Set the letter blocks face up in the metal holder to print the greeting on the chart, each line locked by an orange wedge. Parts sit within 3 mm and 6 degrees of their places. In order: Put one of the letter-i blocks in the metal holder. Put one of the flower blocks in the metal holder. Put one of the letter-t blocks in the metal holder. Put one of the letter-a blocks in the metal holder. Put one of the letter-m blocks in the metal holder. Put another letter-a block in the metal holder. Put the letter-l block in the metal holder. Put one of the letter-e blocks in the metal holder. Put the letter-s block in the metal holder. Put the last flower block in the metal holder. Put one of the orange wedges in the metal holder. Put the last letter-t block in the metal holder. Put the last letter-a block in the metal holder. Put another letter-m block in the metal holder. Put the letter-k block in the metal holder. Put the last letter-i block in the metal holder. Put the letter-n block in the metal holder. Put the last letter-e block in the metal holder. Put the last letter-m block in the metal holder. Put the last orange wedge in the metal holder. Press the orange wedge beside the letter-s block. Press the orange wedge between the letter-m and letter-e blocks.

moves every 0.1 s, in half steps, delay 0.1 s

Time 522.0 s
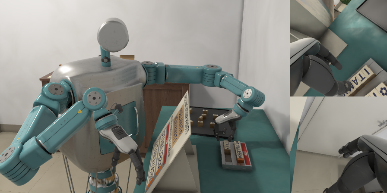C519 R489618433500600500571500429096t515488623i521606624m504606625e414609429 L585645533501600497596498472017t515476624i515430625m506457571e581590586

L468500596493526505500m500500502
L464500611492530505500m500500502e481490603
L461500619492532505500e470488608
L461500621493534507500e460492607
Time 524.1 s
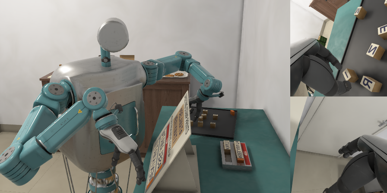C519 R489618433500600500571500429096t515488623i521606624m504606625e414609429 L561650599484598487563500423017t515476624i515430625m506457574e554584644

L500514502t501498500i500502500
L500510500t501496500i500504500
hold
Lt500496500i500504500
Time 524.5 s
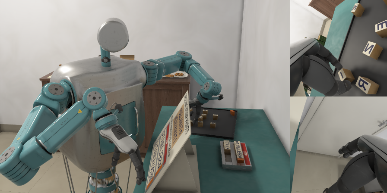C519 R489618433500600500571500429096t515488623i521606624m504606625e414609429 L560653600484598487564500423015t515474624i515432625m506457574e554584644

Lt500497500i500504500
Lt500497500i500504500
Lt500498499i500503499
Lt500492498i501508498m500499498
Lt501487496i502513496m500500497
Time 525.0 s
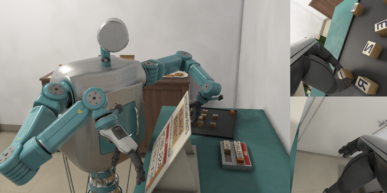C519 R489618433500600500571500429096t515488623i521606624m504606625e414609429 L560653600484598487564500423010t515471624i515435626m506457574e554584644

Lt501486496i502514496m500500497
Lt501485496i502514496m500500497
Lm500500497
Lm500500497
Lm500500497
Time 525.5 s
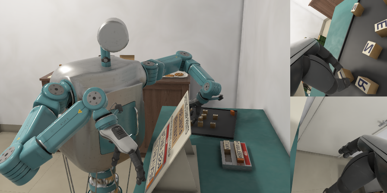C519 R489618433500600500571500429096t515488623i521606624m504606625e414609429 L560653600484598487564500423009t515470624i515436625m507457569e554584644

hold
L500498500i502515495m500500497
L500492500
L500482500m500500497
L500466500
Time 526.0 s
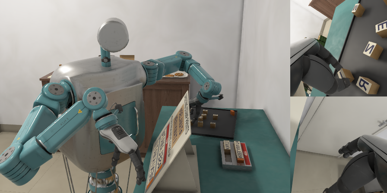C519 R489618433500600500571500429096t515488623i521606624m504606625e414609429 L560652600484598487564500423009t515470624i515436625m507456565e554584644

L500452496500498500500
L506454482500494500500m500499499
L511464465500492502500
L516478451500488502500
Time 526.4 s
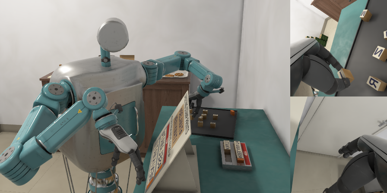C519 R489618433500600500571500429096t515488623i521606624m504606625e414609429 L561643598484598487566500425009t515470624i515436625m507456563e553584645

L521490440500486500500
L527498422500482500500
L530502406500476500500
L536502391500472500500
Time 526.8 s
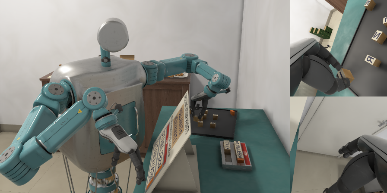C519 R489618433500600500571500429096t515488623i521606624m504606625e414609429 L566641583485598485574501433009t515470624i515436625m507455563e562586636

L538500383500470500500e556508413
L539500379500470500500e550504406
L541500379498470498500e543506403
L539502379498470498500e534506405
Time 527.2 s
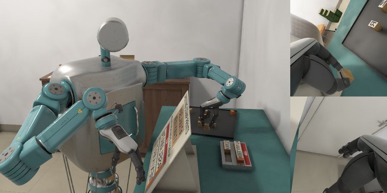C519 R489618433500600500571500429096t515488623i521606624m504606625e414608429 L575641558489598483587502451009t515470624i515436625m507455563e574588617

L539502379498470498500e527504402
L538500385500472498500
L535500397500474498500
L527504418498478498500
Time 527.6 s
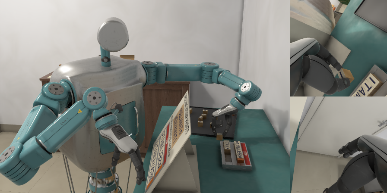C519 R489618433500600500571500429096t515488623i521606624m504606625e414608429 L583641532493598482595501470009t515470624i515436625m507455563e580589596

L522508438498484498500
L516514459498488498500
L510518475
L505514488
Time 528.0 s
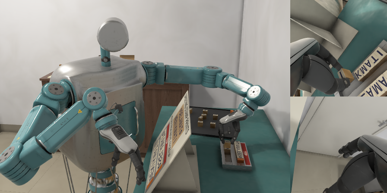C519 R489618433500600500571500429096t515488623i521606624m504606625e413608429 L587643520495598481598501481009t515470624i515436625m507455563e581591583

L502506496500498500500
hold
hold
L498508502500498498500
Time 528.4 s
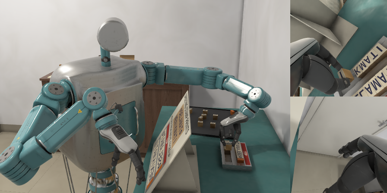C519 R489618433500600500571500429096t515488623i521606624m504606625e413608429 L587645519496598481598501482009t515470624i515436625m507455563e581592581

L498514504
L498518504500498498500
L500520502e502500500
L500522500
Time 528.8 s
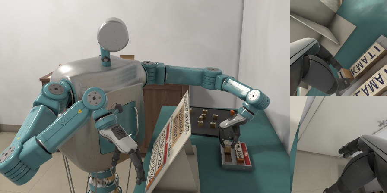C519 R489618433500600500571500429096t515488623i521606624m504606625e413608429 L587648520497598481599500483009t515470624i515436625m507455563e581593583

L502520500
L502518502
L500514504t501489497i502511497
Lt500496499i500504499
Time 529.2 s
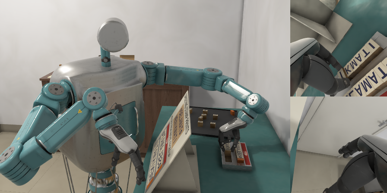C519 R489618433500600500571500429096t515488623i521606624m504606625e414609429 L587652520497598481599500484009t515470624i515436625m507455563e581594582

Lt500501500i500499500
L500498500t500501500i500499500
Lt500502500i500498500
Lt500502500i500498500
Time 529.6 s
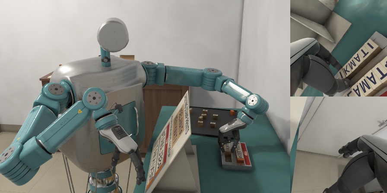C519 R489618433500600500571500429096t515488623i521606624m504606625e414609429 L587652520497598481599499484012t515472624i515434625m507455563e581594583

hold
Lm500500501
Lt500501500m500501505
L500498500t500501500i500499500m500500506
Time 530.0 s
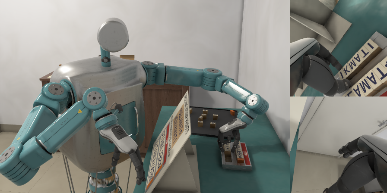C519 R489618433500600500571500429096t515488623i521606624m504606625e414609429 L587652520497598481599500484014t515473624i515433625m507455563e581594583

L500492500m500501504
L500484502t500503500i500498500m500500506
L499472510500496500500
L498466520500492500500m499500505
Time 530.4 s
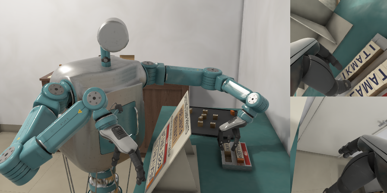C519 R489618433500600500571500429096t515488623i521606624m504606625e414609429 L587650521497598481599500484016t515475624i515431625m507457570e581593583

L495474536502488500500
L493486552504482500500
L492494568504474500500
L491498584506470501500
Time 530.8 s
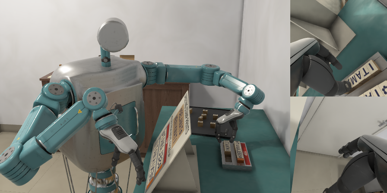C519 R489618433500600500571500429096t515488623i521606624m504606625e414609429 L586645529500598482600499495018t515476624i515430625m506457574e581591593

L489500601506464503500
L488500615508458503500
L487500623508454503500
L487500625508454503500
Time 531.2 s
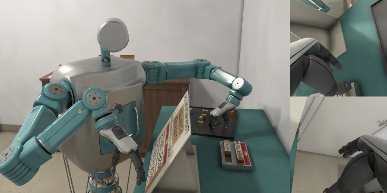C519 R489618433500600500571500429096t515488623i521606624m504606625e414609429 L584645552504599488597499524018t515476624i515430625m506457574e574589617

L485500625508454505500
L487500625508454505500
L487500627505454507500e406480586
L487500625505454507500e403484574
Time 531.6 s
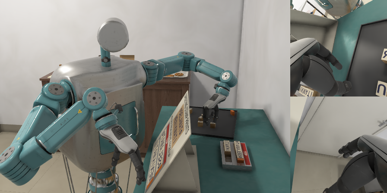C519 R489618433500600500571500429096t515488623i521606624m504606625e413609429 L581645579505600494583499556018t515476624i515430625m506457574e557584641

L488502617505458507500e411488558
L491500608506462505500
L492502588506468505500
L494506566504476504500
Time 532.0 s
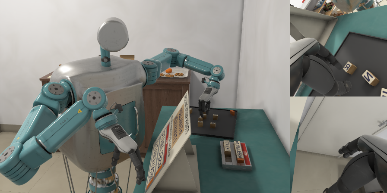C519 R489618433500600500571500429096t515488623i521606624m504606625e413608429 L578645604502600498562500578018t515476624i515430625m506457574e538581654

L496512544502484502500
L498516528502490502500
L499510514502494500500
L500504504
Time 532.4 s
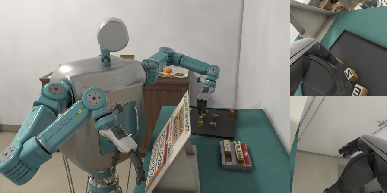C519 R489618433500600500571500429096t515488623i521606624m504606625e413609429 L577648613500600499553501585018t515476624i515430625m506457574e532580657

hold
hold
L494506495t500499500i500502499
L489512491500500502500t501494499i501507498m500500499
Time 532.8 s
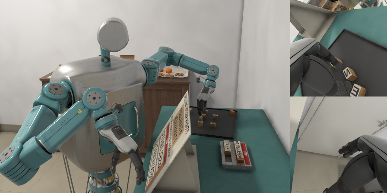C519 R489618433500600500571500429096t515488623i521606624m504606625e413609429 L577648613501600500553500585018t515476624i515430625m506457574e531580657

L489516491t500498500i500502500m500500501
L493520491t501494499i501506499m500500499
L496520496t501490498i501510498m500500497
L500516500502502500500t500501501i499499501m500499501
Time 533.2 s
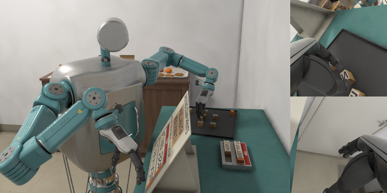C519 R489618433500600500571500429096t515488623i521606624m504606625e413608429 L575652611500600500553500585011t515472623i516435624m506457573e531580657

L500510500i499496501
L500510500500500500500t500498500i500502500m500500501
Lt501493498i501507498m500500498
Lt501491498i501508498m500500497
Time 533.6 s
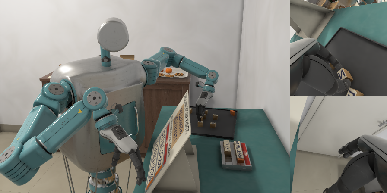C519 R489618433500600500571500429096t515488623i521606624m504606625e413609429 L575654611499600500553500585011t515472624i516435625m506457573e532580657

Lt501492498i501508498m500500497
Lt500491498i501509498m500500497
Lt500490498i501510498m500500497
Lt500489497i501511497m500500497
Lt501487497i501512497m500500497
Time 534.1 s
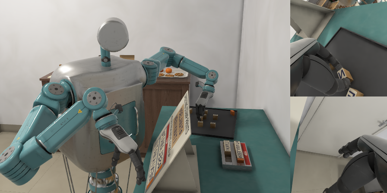C519 R489618433500600500571500429096t515488623i521606624m504606625e413609429 L575653611500600500553500585009t515471624i516436625m506456569e532580657

Lt502486496i502514496m500500497
L500498500
L500492500t502485496i503515495m500500497
L500482500
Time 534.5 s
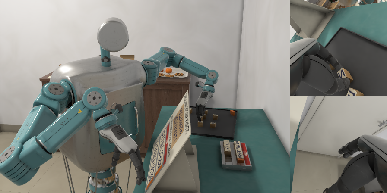C519 R489618433500600500571500429096t515488623i521606624m504606625e413609429 L575653611500600500553500585009t515470624i515437625m506456566e532580657

L500466500
L500454498t501485496m500499499
L501454484500506500500
L503462466500512500500
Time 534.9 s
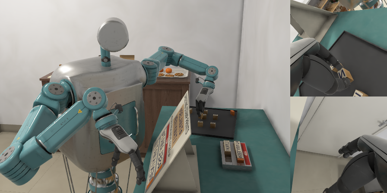C519 R489618433500600500571500429096t515488623i521606624m504606625e413609429 L575647611500600500553500585009t515470624i516437625m506456563e531579657

L506478450500518502500
L507490438500522502500
L509498420500528500500
L510500405500534500500
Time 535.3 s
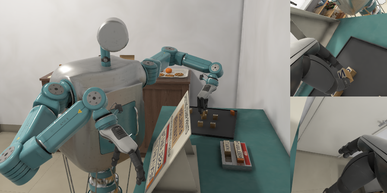C519 R489618433500600500571500429096t515488623i521606624m504606625e413609429 L576641601499600500563500577009t515470624i516437625m506455563e537579654

L514500389500540500500
L515500379498544500500
L513500375498544500500
L513500375498544500500
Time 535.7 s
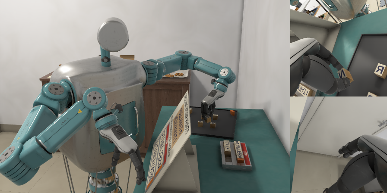C519 R489618433500600500571500429096t515488623i521606624m504606625e414608429 L579641578499600500583500556009t515470624i516437625m506455563e557584641

L513500373498544500500
L513502373500546500500e572518364
L513500373500546498500
L515498375498544498500
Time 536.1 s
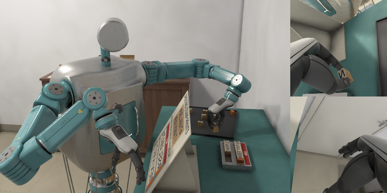C519 R489618433500600500571500429096t515488623i521606624m504606625e414609429 L582641551498600500597501526009t515470624i516437625m506455563e575589615

L512500383498542500500t502485495
L509502392500538500500
L508504412500530498500
L508506434498522498500
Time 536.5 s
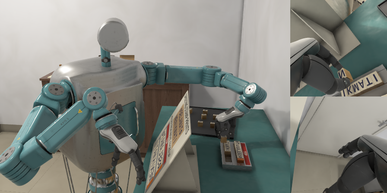C519 R489618433500600500571500429096t515488623i521606624m504606625e414609429 L585641526498600500600502495009t515470624i516437625m506455563e581591584

L506512458498516498500
L502518474500510498500
L501514486
L500506496500502500500
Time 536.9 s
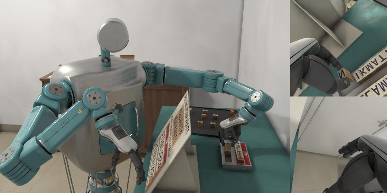C519 R489618433500600500571500429096t515488623i521606624m504606625e414609429 L586644515499600500598501482009t515470624i516437625m506455563e579592569

Lt503485496i501514495
hold
hold
L502506500500496498500
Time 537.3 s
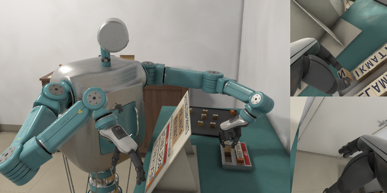C519 R489618433500600500571500429096t515488623i521606624m504606625e414609429 L586644515499600500598501481009t516470624i515437625m506455563e579593568

L502512502500492496500e503496506
L502518502500492498500
L500520502
L500524502
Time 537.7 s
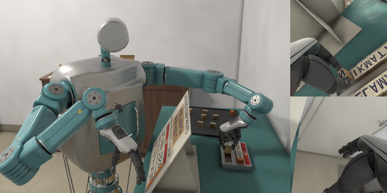C519 R489618433500600500571500429096t515488623i521606624m504606625e414609429 L586647515500600501599500485009t517470624i515437625m506455563e579593569

L502524502
L502520502
L500516502t501489497i502511497
Lt501496499i501504499
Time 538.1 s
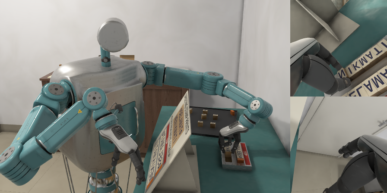C519 R489618433500600500571500429096t515488623i521606624m504606625e414609429 L586651516500600500599500485009t516470624i515437625m506455563e579595569

Lt501500500i500499500
Lt501501500i500499500
Lt501502500i500498500
Li500498500
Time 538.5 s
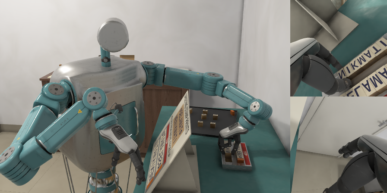C519 R489618433500600500571500429096t515488623i521606624m504606625e414609429 L586652516500600500599500485012t516472624i515435625m506455563e579595569

Lt500501500
hold
L500498500t499501500m500501505
L500490500i500499500m500502507
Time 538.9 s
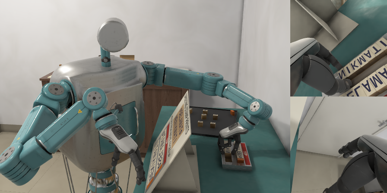C519 R489618433500600500571500429096t515488623i521606624m504606625e414609429 L586652516500600500599500485014t517473624i515433625m506455563e579595569

L500482502t499503500i500497500m500502508
L499472506500496500500m500500504
L499466512502488500500t499502500m500500502
L498472522502480500500m500500502
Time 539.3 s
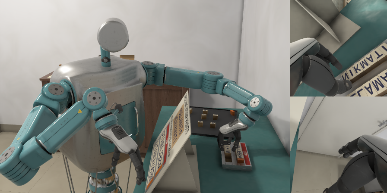C519 R489618433500600500571500429096t515488623i521606624m504606625e414609429 L586648517501600501599500488017t516476624i515430625m506457571e579594571

L497484532500472500500m500500502
L498494542498462500500m500500502
L498498550500454500500m500499502e502494595
L497498560500448502500e495490606
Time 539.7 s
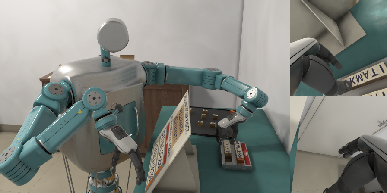C519 R489618433500600500571500429096t515488623i521606624m504606625e414609429 L586645524501600501599499512017t515476624i515430625m506457573e581593583

L494500566500442502500
L496502572500436502500
L496500574498432500500
L495498576498430500500
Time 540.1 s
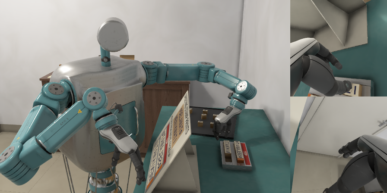C519 R489618433500600500571500429096t515488623i521606624m504606625e413608429 L585645538500600501584499553018t515476624i515430625m506457574e578591607

L495500578500430502500
L495502578500432502500
L495500576500432500500
L493498576500430500500
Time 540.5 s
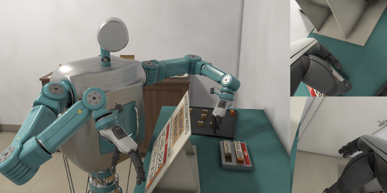C519 R489618433500600500571500429096t515488623i521606624m504606625e413608429 L584645555500600501547499588018t515476624i515430625m506457574e565587632

L493500578498430500500e406474582
L495500578498432500500
L495500576500432500500
L493502578500430502500
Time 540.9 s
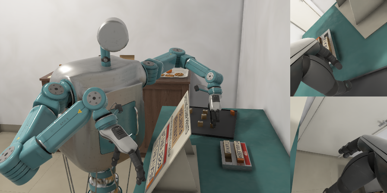C519 R489618433500600500571500429096t515488623i521606624m504606625e413609429 L582645571500600500497500600018t515476624i515430625m506457574e546580650

L493500576500430500500
L495500576500432500500
L495500576500432500500e421456513
L495500578500430500500e423464509
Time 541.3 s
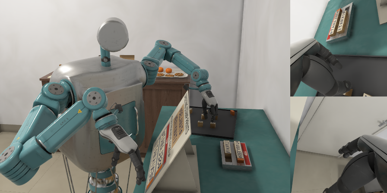C519 R489618433500600500571500429096t515488623i521606624m504606625e413608429 L581645588500600500448500585018t515476624i515430625m506457574e527571657

L495500576500430500500e425482509
L493500576500430500500e427506510
L495500576500430500500e427526512
L496498570500436500500e435534508
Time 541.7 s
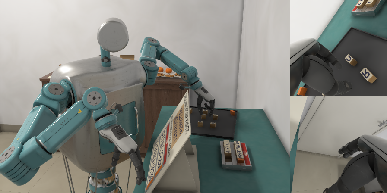C519 R489618433500600500571500429096t515488623i521606624m504606625e414609429 L580645604500600500412500548018t515476624i515430625m506457574e510567659

L497500560500446500500e451534504
L498502550502454500500
L496504540502462500500
L498510528500474500500
